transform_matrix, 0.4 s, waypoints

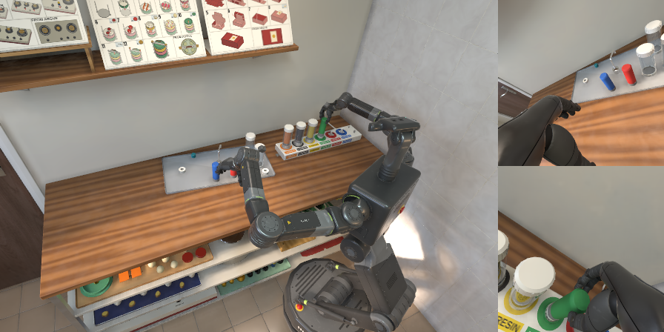R 582 -510 1004, 1 3 -100, 92 -40 -1, 32, tips 16 22 124, 24 69 125, 7 69 125, -10 43 56, -22 41 51. L 511 338 1110, 0 0 -100, -100 0 0, 96, tips 15 12 123, 21 -106 124, 4 -106 125, -13 -107 122, -28 -104 102. Base. Camera -201 990 2064, 51 -54 -68, -70 -71 4
right matrix: 0.395 0.919 0.006 0.582 0.918 -0.395 0.030 -0.510 0.030 -0.006 -1.000 1.004; gripper: 0.032; thumb: 0.016 0.022 0.124; index: 0.024 0.069 0.125; middle: 0.007 0.069 0.125; ring: -0.010 0.043 0.056; little: -0.022 0.041 0.051
left matrix: 0.000 -1.000 -0.001 0.511 -1.000 0.000 0.001 0.338 -0.001 0.001 -1.000 1.110; gripper: 0.096; thumb: 0.015 0.012 0.123; index: 0.021 -0.106 0.124; middle: 0.004 -0.106 0.125; ring: -0.013 -0.107 0.122; little: -0.028 -0.104 0.102
base: 0.000 0.000 0.000

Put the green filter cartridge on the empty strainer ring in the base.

right matrix: 0.396 0.918 0.006 0.583 0.918 -0.396 0.029 -0.510 0.029 -0.006 -1.000 0.996; gripper: 0.017; thumb: 0.018 0.043 0.119; index: 0.022 0.057 0.122; middle: 0.006 0.060 0.122; ring: -0.011 0.042 0.056; little: -0.021 0.041 0.052
left matrix: 0.001 -1.000 -0.002 0.511 -1.000 -0.001 0.001 0.338 -0.001 0.002 -1.000 1.109
